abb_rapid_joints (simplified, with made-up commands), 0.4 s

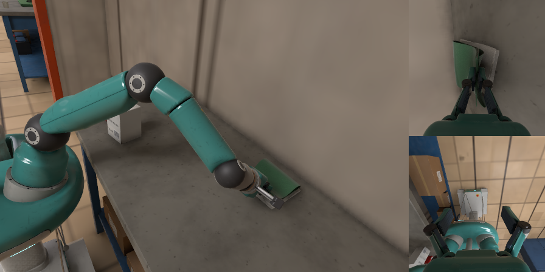R joints -24 43 46 -19 99 22, 555 -84 1114, 0 0 -100, 0 -100 0, 96. L joints 35 36 82 -88 53 24, 457 697 918, -3 78 -62, 3 -62 -79, 5. Torso joints 508. Camera 781 163 1453, -65 54 -54, 57 81 11
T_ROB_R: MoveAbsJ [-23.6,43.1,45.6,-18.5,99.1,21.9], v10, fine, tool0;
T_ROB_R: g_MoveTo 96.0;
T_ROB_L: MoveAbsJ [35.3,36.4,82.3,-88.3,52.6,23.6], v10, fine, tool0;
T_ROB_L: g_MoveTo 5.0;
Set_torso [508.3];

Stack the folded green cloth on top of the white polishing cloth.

T_ROB_L: MoveAbsJ [35.4,36.5,82.3,-88.6,52.4,23.9], v10, fine, tool0;
T_ROB_L: g_MoveTo 0.4;
